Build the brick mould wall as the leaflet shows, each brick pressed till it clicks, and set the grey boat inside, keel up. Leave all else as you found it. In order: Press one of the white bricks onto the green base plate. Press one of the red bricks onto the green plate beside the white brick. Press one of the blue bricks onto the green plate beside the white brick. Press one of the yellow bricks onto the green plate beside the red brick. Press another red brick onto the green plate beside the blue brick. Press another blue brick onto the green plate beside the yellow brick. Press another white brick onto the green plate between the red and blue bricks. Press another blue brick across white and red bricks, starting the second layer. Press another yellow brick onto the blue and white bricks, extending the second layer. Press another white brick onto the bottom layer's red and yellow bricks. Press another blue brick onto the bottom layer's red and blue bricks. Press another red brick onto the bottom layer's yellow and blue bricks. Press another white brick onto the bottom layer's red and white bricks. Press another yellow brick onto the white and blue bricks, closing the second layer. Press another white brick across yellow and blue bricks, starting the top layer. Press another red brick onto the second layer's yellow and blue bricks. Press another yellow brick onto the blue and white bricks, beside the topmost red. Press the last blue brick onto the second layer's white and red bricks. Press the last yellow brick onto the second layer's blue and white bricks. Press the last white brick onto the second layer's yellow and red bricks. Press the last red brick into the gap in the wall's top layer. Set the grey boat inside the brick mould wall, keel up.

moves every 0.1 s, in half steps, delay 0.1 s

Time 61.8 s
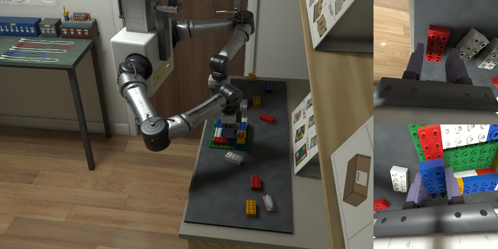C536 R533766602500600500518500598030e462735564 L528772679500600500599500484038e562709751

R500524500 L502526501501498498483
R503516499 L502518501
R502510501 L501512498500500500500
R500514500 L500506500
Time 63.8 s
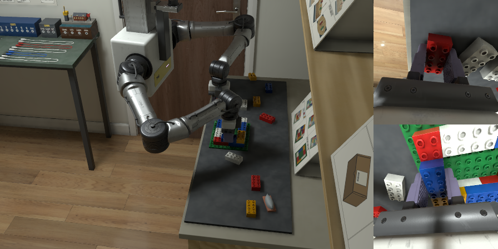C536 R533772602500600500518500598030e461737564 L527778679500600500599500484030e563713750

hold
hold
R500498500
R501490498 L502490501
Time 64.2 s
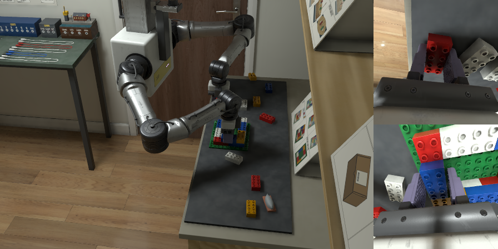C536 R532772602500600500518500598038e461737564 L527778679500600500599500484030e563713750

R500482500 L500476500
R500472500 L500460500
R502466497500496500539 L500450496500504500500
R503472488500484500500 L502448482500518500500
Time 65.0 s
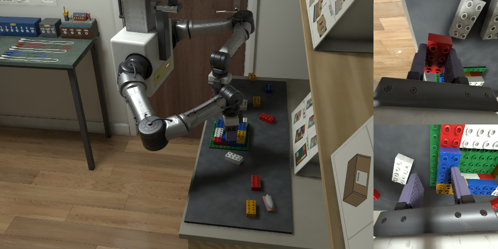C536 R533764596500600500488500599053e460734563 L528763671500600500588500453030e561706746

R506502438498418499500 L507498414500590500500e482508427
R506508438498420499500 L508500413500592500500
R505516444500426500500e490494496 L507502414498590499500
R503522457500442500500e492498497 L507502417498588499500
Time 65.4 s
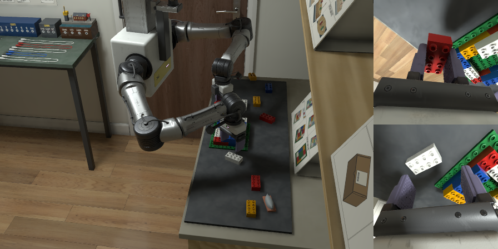C536 R534765582500600500434500576077e456733562 L529763652500600501539501408030e557708730

R502526471498462499500e494502498 L507504424498580499500
R501524487498480499500 L504508441500562500500
R499518497 L503510462500542500500
L503510481498522499500
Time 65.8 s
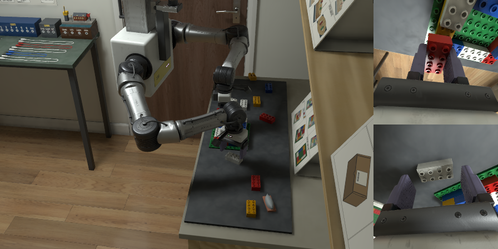C536 R535770577500600500418500557077e455733562 L530764637500600501488501401030e551712717

L502508494
L500506500
hold
hold
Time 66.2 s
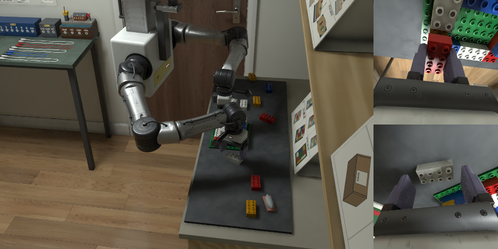C536 R535771577500600500418500557077e454733562 L530765636500600500482500402030e550713715

hold
hold
hold
R503502499 L503500499
L504500498
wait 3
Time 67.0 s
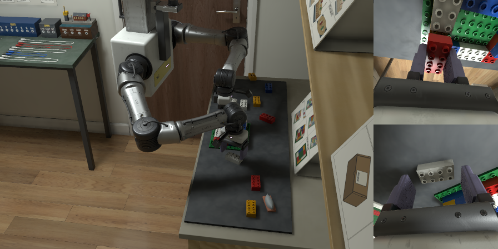C536 R535771577500600500418500557077e455734562 L531765635500600500482500402030e550713715

R500514500 L498510499
R500526500 L497522498
R500530500 L498526499
R500528500500500500476 L500524500
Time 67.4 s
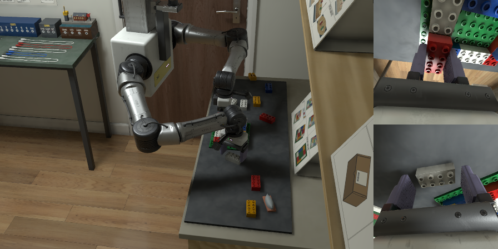C536 R535774577500600500418500557077e455735562 L530768635500600500482500402030e550714714

R500520500 L503516499
R500512500 L501512498
L500514500
R500502500 L499520502
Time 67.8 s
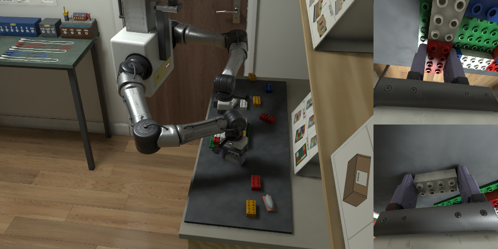C536 R535778577500600500418500557064e454736562 L531771635500600500482500402030e550717714

L499526502
L499530502
L499528502
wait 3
L499516502
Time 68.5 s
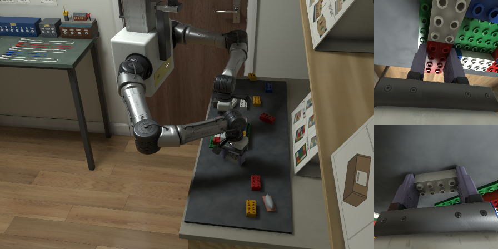C536 R535778577500600500418500557062e454736562 L531772635500600500482500402030e550717714

L499506502500500500510
L499504502500500500508
hold
hold
R500498500 L498498499
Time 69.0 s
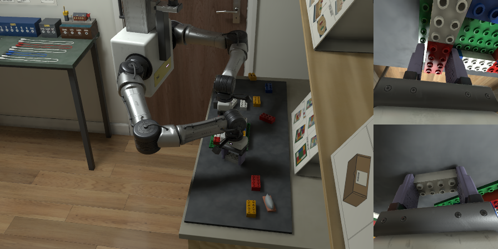C536 R535778577500600500418500557062e454736562 L531772635500600500482500402036e550717714

R500490500 L501490498
R500476500 L501480498
R500460500 L502470501
R499448502500504500500 L501468506500498500507
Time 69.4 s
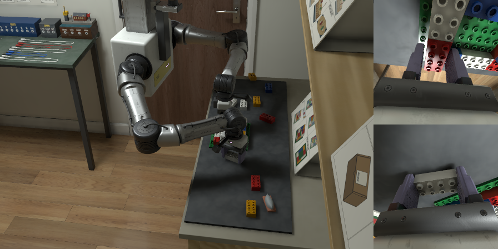C536 R535776577500600500418500557062e454735562 L531770635500600500482500402038e550716714

R493446515500516500500 L509474523500490500500
R485452531502530501500 L517482544499478502500
R477468552502552501500 L530490573496464502500
R469484568500570500500 L539498596496454502500
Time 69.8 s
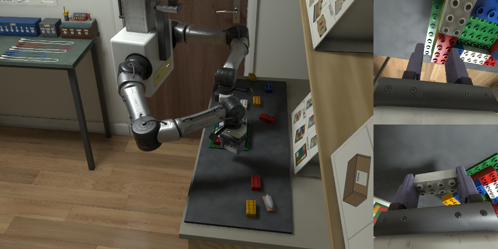C536 R533765580501600500425500566062e455732562 L533765640500600499490499401039e553713719

R465496577500578500500e492498497 L544500610496448502500
R463500578502580501500e500496500 L545500613496446502500
R464502576502580501500 L546500614495444504500
R467504571502574501500 L545502616495444504500e513496629
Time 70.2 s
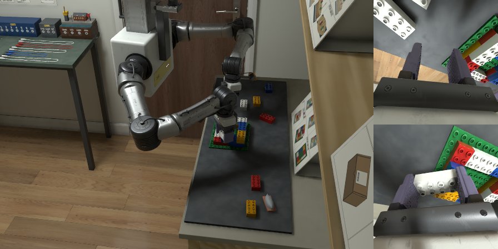C536 R526762596501600500472501596062e453732561 L542764662500600495527496404045e561712743

R475508555502558501500 L545502616497446505500e504496633
R482512536502538501500 L548500615496446507500e494502633
R491512518502520501500 L547500613496444507500e484504630
R497508508 L545500613496444507500
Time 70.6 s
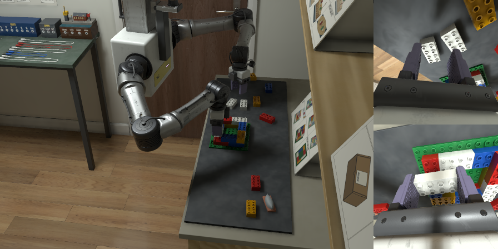C536 R521764607500600500515500599062e454733562 L552764687498600491564494423045e563712772

L545500613496446507500
R500502500 L546500614497446508500
L546502614497446508500
L546504614497446508500
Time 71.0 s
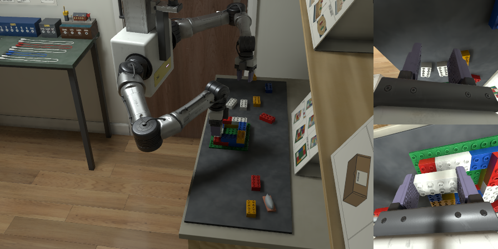C536 R520765609500600500518500598062e455733562 L562764712498599487590496456045e556714799

L543510608496448510500e444510592
L541516599496452510500e448508576
L532524577498464506500
L520528551500476504500
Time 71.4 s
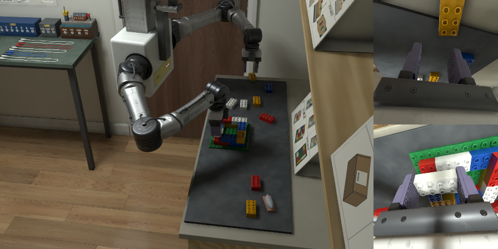C536 R520765609500600500518500598062e454733562 L572766735497598483600502494045e545716819

L509524523
L505518508500496500500
hold
L500502500
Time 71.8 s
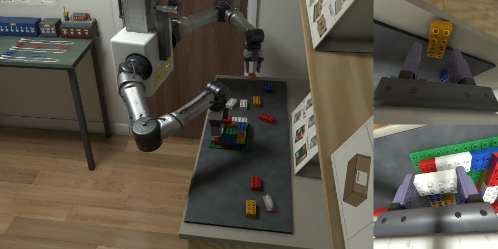C536 R520765608500600500518500598062e454733562 L575771742497598482600504505045e541719824

hold
hold
R499510502 L501514503
R498522503 L501528506
R499526502 L500532504500498500500
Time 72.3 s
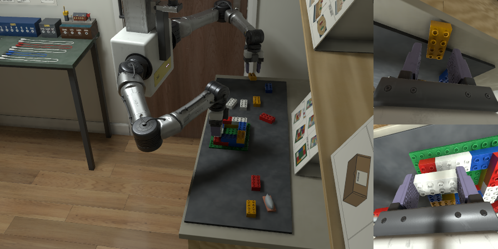C536 R520766609500600500518500598062e454734562 L575772742497598482600504505045e541719824

R500524500 L500528500500498500476
R501518498 L500520496
R501512498 L499512497
R500514500
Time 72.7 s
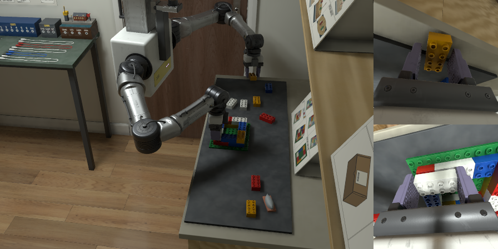C536 R520771609500600500518500598062e454736562 L575778742497598482600504506045e541722824

R500520500 L500502500
R500526500
R500530500
R500528500
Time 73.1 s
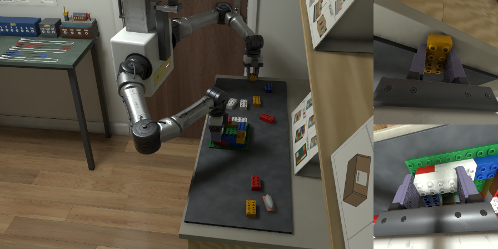C536 R520772609501600500518499598062e454736562 L575779742497598482600504506030e541722823

hold
hold
R499514502
R499506502499500502510
R499502502499500502508
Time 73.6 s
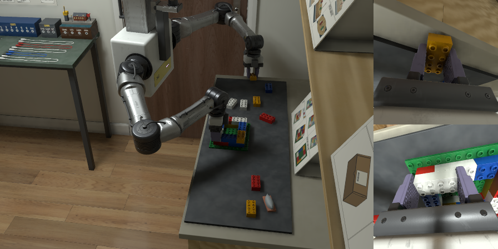C536 R520772609501600500518500598062e454736562 L575779742497598482600504506030e541722823

hold
hold
R500498500 L500498500
R501488498 L500488500
